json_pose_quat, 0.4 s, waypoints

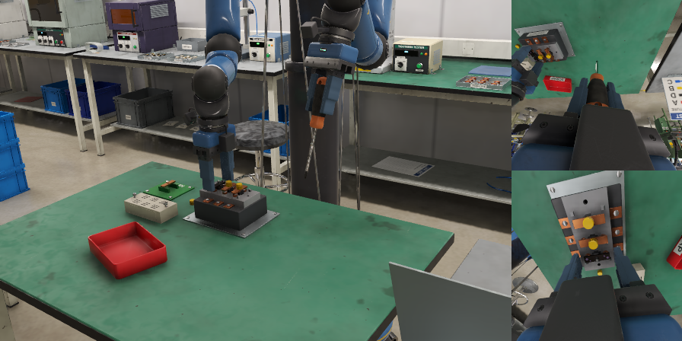R 562 -114 87, 0 0 -100, 93 -38 0, 57. L 604 127 272, 32 -19 -93, 63 77 6, 31. Base. Camera 1668 281 560, -90 -25 -36, -25 97 -5
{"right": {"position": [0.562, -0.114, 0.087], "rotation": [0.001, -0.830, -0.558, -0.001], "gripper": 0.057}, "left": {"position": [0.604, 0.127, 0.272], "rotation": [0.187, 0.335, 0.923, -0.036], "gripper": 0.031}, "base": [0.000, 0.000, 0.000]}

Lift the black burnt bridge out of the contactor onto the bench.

{"right": {"position": [0.563, -0.113, 0.085], "rotation": [-0.002, -0.830, -0.558, 0.002], "gripper": 0.032}, "left": {"position": [0.603, 0.127, 0.272], "gripper": 0.000}}
